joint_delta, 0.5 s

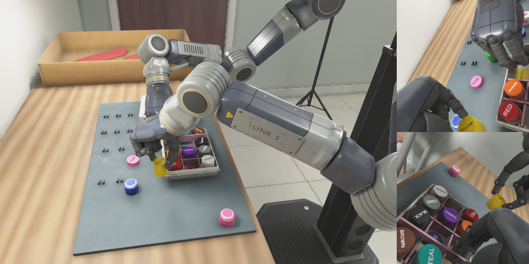R joints 4 50 -26 59 65 -90 -67, 544 5 44, -4 16 -99, -3 99 16, 0, tips 15 40 124, 24 53 125, 6 53 126, -10 43 56, -22 41 51. L joints 43 68 -71 82 73 -67 -13, 578 151 95, 0 0 -100, -71 70 0, 15, tips 15 -26 124, 16 -67 125, 7 -45 62, -10 -43 56, -22 -42 51. Torso joints 519. Base. Camera 591 648 513, -15 -80 -57, -99 17 3

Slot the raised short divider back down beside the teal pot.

R499495499495498507493500t501518493i498492497m500491495r500500500l500500500 L500500500499500500500485t502489498i501510498m500501501r500500500l500500500 B500500500
